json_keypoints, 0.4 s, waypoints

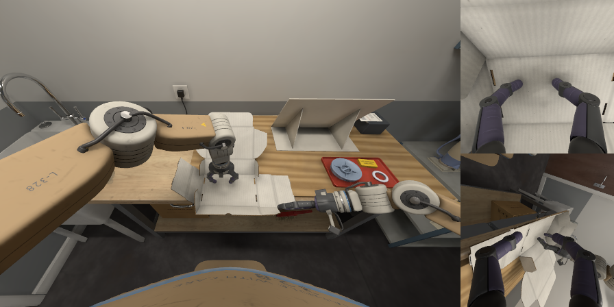R 306 -188 83, 12 85 -52, -29 53 79, 50, tips 0 -34 146, 0 33 146. L 439 30 33, 11 1 -99, -2 -100 -1, 50, tips 0 33 145, 0 -33 147. Base. Head 0 48. Camera 93 -4 594, 67 0 -75, 0 -100 0
{"right": {"points": [291.9, -289.7, 145.9, 316.2, -206.9, 55.5, 295.5, -169.6, 111.3], "thumb": [0.0, -33.7, 146.1], "index": [0.0, 33.1, 146.2]}, "left": {"points": [426.1, 29.6, 152.1, 438.1, -4.7, 32.5, 439.5, 65.2, 33.0], "thumb": [0.0, 33.4, 145.5], "index": [0.0, -33.1, 146.6]}, "base": [0.0, 0.0, 0.000], "head": [0.002, 0.839]}

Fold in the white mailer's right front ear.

{"right": {"points": [289.3, -251.6, 132.3, 313.4, -168.4, 42.1, 292.7, -131.4, 98.1], "thumb": [0.0, -33.8, 146.1], "index": [0.0, 33.4, 146.2]}, "left": {"points": [426.0, 31.3, 148.4, 437.6, -4.4, 29.2, 438.9, 65.6, 28.9], "thumb": [0.0, 33.4, 145.4], "index": [0.0, -32.6, 147.4]}, "base": [0.0, -0.1, 0.000], "head": [0.003, 0.837]}
